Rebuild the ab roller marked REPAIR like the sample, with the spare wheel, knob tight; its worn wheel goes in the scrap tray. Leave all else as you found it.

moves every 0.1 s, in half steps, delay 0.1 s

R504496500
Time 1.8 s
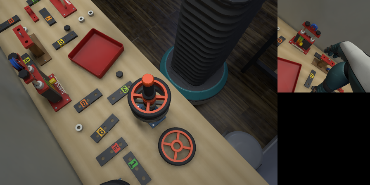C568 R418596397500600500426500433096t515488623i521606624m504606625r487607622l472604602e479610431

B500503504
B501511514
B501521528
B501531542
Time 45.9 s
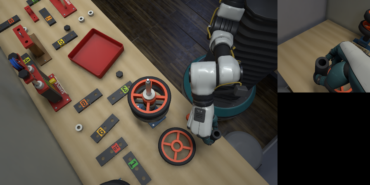C568 R545664271547586478457500410015t515525624i515568625m507545562r490543556l478542551e564654371

R557588466498474501500
R556582469498474501500
R553576471500476500500
R532558483500486500500
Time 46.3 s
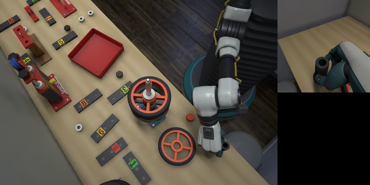C568 R557684264550586488476500403015t515525624i515568625m507545562r490543556l478542551e570653367

R515542494
R503530501498500501500
R501520502
R501508502
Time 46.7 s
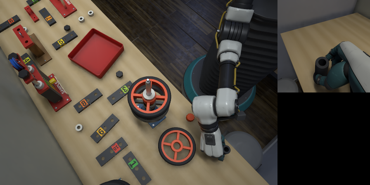C568 R560693263551586490480500402015t515525624i515568625m507545562r490543556l478542551e571651365

hold
hold
Rt501510498i501489498
Rt499500500i500500501
Rt500498500i500502500
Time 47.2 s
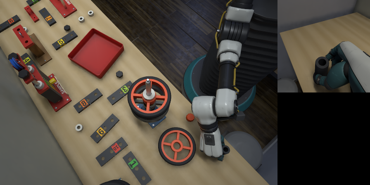C568 R560694262550586489480500402016t516525624i515568625m507545562r490543556l478542551e571651365

Rt500496500i500504500
Rt500490500i500510499m500499503r500499502l500499501
Rt500486500i500515500m500499507r500497503l501498505
Rt500489500i501511500m500498507r500499505l500499504
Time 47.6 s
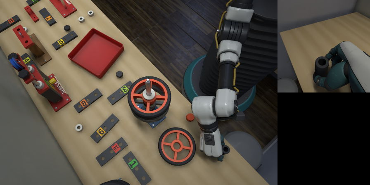C568 R560694263550586490480500402023t515520624i515573625m507545563r490543556l478542551e571651365

Rt500495500m500499507r500499503l501498504
Rm500500505r500501505l500499504
Rr500499505l501499504
R499486503m500501502r500499505l500501503
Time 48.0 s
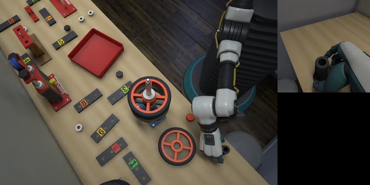C568 R560694263550586490480500402038t515510625i516584625m507543572r490541561l478539556e571651365

R496468505l501500502
R489450508500504500500
R482440512500506500500
R476436515500506500500
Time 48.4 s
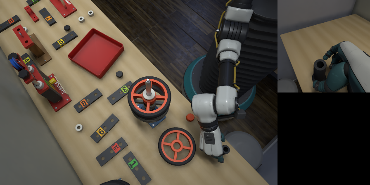C568 R558688263550586489479500402038t515510625i516584625m507544574r490540566l479539559e571652366

R475436516500506500500
R471434518500508500500
R469432519500508500500
R466430521500508500500
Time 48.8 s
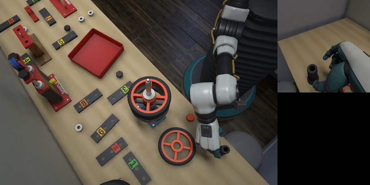C568 R552675266550586486474500404038t515510625i516584625m507544574r490540566l479539560e567652368

R458426523500508500500
R451422527500508500500
R445416533500508500500
R440416535502506499500
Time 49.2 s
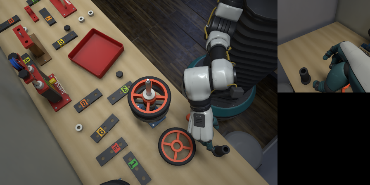C568 R543660271548586483467499405038t515510625i516584625m507544574r490540566l479539560e559651369

R434416538502506499500
R433418539500506500500
R431420540500504500500
R429420541500504500500
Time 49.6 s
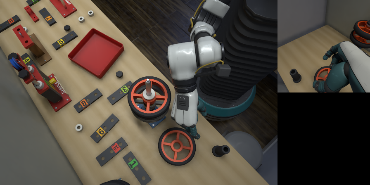C568 R529643279548586481463500407038t515510625i516584625m507544574r490540566l479539560e544645373

R427420542500504500500
R428422544500506500500
R430426543500508500500
R433432544500510500500
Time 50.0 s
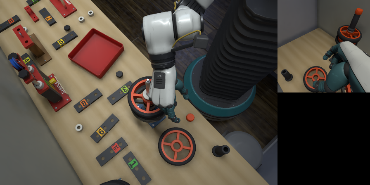C568 R513627288547586479459500409038t515510625i516584625m507544574r490540566l479539560e527634379

R439440543500510500500
R443448542500516500500
R451460543500522500500
R461482542500526500500
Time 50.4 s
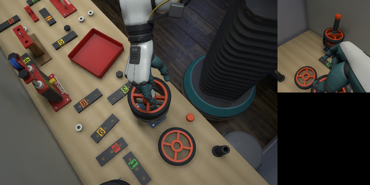C568 R498615297545586475451500413038t515510625i516584625m507544574r490540566l479539560e516624387

R476510536500532500500
R490536528500530500500
R499554519498522501500
R501564513498514501500
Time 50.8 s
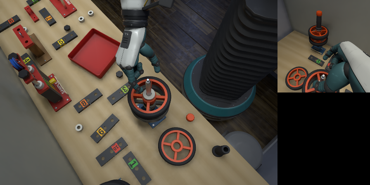C568 R492618304538586465432500426038t515510625i516584625m507544574r490540566l479539560e510622406

R502568508500510500500
R500564504500506500500
R502566504500504500500
R502568504500504500500
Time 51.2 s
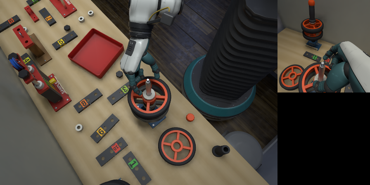C568 R491633306536586462428500431038t515510625i516584625m507544574r490540566l479539560e512626414

R503566501
R503564501
R503560501
R503554501
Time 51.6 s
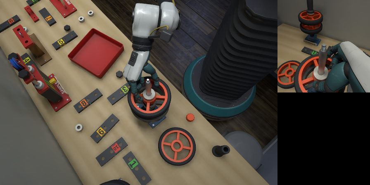C568 R491645306535585462427500432038t515510625i516584625m507544574r490540566l479539560e515631415

R503538501
R503522501
hold
hold
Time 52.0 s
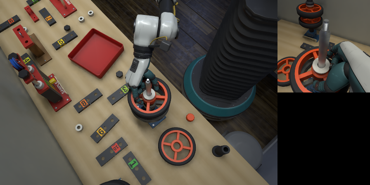C568 R491655306535585462427500432038t515510625i516584625m507544574r490540566l479539560e518635416

hold
Rt500504500i500495500
hold
Rt500504500
Rt499504500i499495500
